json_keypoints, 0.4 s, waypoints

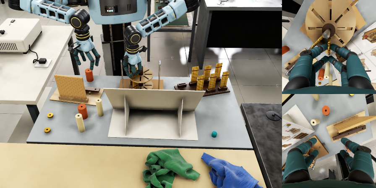R 404 -198 1061, 0 0 -100, -70 -72 0, 59, tips 19 -38 131, 19 38 131, -19 38 131, -19 -38 131. L 405 12 968, -5 -3 -100, 86 50 -6, 2, tips 19 9 131, 19 -9 131, -19 -8 131, -19 4 131. Base. Camera 1461 -152 1754, -74 15 -65, 20 98 -1
{"right": {"points": [403.7, -198.8, 1181.4, 431.3, -169.8, 1061.5, 375.8, -226.7, 1061.3], "thumb": [19.0, -37.9, 131.1], "index": [18.6, 37.8, 131.4], "middle": [-18.6, 38.0, 130.9], "ring": [-18.6, -37.6, 130.7]}, "left": {"points": [410.8, 15.5, 1088.0, 414.3, 17.4, 967.6, 395.2, 6.2, 968.9], "thumb": [18.6, 9.3, 130.6], "index": [18.6, -9.1, 131.3], "middle": [-18.6, -8.1, 130.8], "ring": [-18.6, 4.5, 131.2]}, "base": [0.0, 0.0, 0.000]}

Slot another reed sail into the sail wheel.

{"right": {"points": [403.6, -198.8, 1181.4, 431.4, -169.7, 1061.5, 375.6, -226.9, 1061.3], "thumb": [19.0, -38.5, 131.2], "index": [18.6, 38.0, 131.4], "middle": [-18.6, 37.9, 131.0], "ring": [-18.6, -37.8, 130.8]}, "left": {"points": [410.6, 21.3, 1124.1, 423.0, 28.4, 1003.1, 386.0, 6.7, 1005.6], "thumb": [18.6, 19.7, 130.6], "index": [18.6, -18.7, 131.4], "middle": [-18.6, -16.9, 130.9], "ring": [-18.6, 17.6, 131.3]}, "base": [0.0, 0.1, 0.000]}
